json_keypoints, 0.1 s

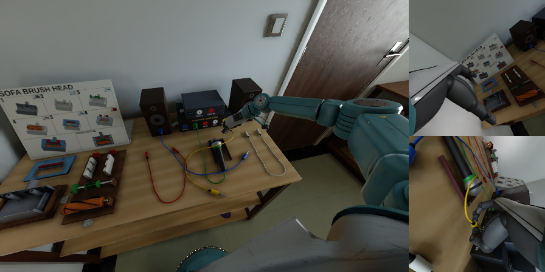R 585 -347 33, 42 -5 -90, 14 99 1, 0, tips 16 35 106, 27 56 109, 7 45 63. L 418 379 418, 0 0 -100, -100 0 0, 96, tips 15 12 123, 21 -106 124, 4 -106 125. Base. Head -23 47. Camera 162 -31 530, 63 -27 -73, -39 -92 0
{"right": {"points": [534.6, -340.4, 141.3, 584.0, -357.0, 32.7, 586.8, -336.9, 32.8], "thumb": [15.7, 35.1, 105.8], "index": [26.7, 56.1, 108.8], "middle": [6.7, 44.6, 63.0]}, "left": {"points": [417.8, 379.1, 538.2, 360.2, 379.2, 418.1, 476.2, 379.1, 418.4], "thumb": [15.2, 12.0, 123.1], "index": [21.2, -105.6, 124.2], "middle": [4.1, -106.2, 125.3]}, "base": [0.0, 0.0, 0.000], "head": [-0.405, 0.821]}

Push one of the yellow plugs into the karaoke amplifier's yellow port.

{"right": {"points": [534.2, -340.7, 141.1, 583.7, -357.2, 32.5, 586.5, -337.3, 32.6], "thumb": [19.6, 46.1, 100.5], "index": [21.2, 45.3, 102.2], "middle": [6.7, 44.4, 63.2]}, "left": {"points": [417.9, 379.4, 538.1, 360.2, 379.5, 417.9, 476.2, 379.4, 418.2]}, "base": [0.2, 0.0, 0.000], "head": [-0.402, 0.820]}
